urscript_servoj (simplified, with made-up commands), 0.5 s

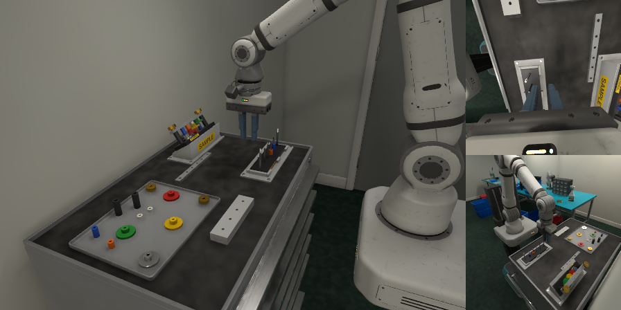R joints 3 10 115 0 55 -91, 490 -24 108, 0 -1 -100, 100 -3 0, 21. Torso joints 517. Base. Camera 207 726 457, 36 -81 -46, -92 -40 -2
servoj([0.0520, 0.1753, 2.0110, -0.0070, 0.9559, -1.5920])
rq_move(206)
set_torso([0.517])
set_base([0.000, 0.000, 0.0000])

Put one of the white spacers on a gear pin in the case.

servoj([-0.1762, 0.3345, 1.8321, -0.0012, 0.9743, -1.3674])
